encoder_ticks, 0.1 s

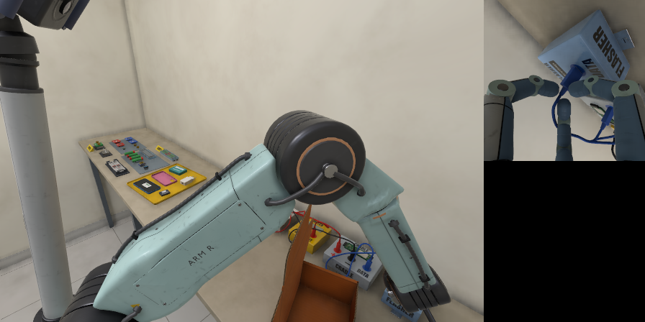R joints 34 36 101 104 32 123, 579 -276 76, 74 5 -67, -26 94 -22, 16, tips 0 -16 133, 13 7 133, -14 8 132. Torso joints 243. Base. Camera -32 -291 629, 61 67 -43, 74 -67 1
2437,2462,3201,3229,2411,3452,16,0,-16,133,13,7,133,-14,8,132,243,0,0,2048

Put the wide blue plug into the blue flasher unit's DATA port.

2444,2450,3215,3225,2416,3450,33,0,-26,133,23,13,133,-27,15,132,243,0,0,2048
